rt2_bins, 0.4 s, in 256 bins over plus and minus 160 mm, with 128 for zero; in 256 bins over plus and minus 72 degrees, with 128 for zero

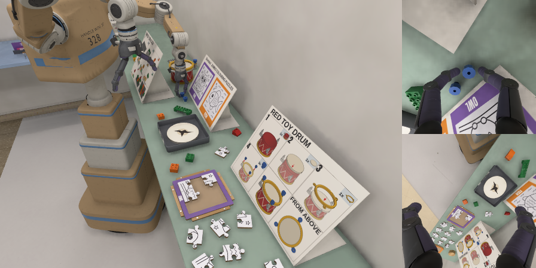R 343 -290 346, 0 0 -100, 48 88 0, 126, tips 0 -94 132, 0 94 134. L 402 190 22, 0 0 -100, 42 91 0, 34, tips 0 26 146, 0 -25 147. Base. Camera 673 -1088 765, -10 77 -63, 99 11 -2

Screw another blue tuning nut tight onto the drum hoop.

0 128 128 128 128 128 128 0 128 128 128 128 128 128 128 128 128 128 128 129 207 128 124 128 128 132 128 128 128 128
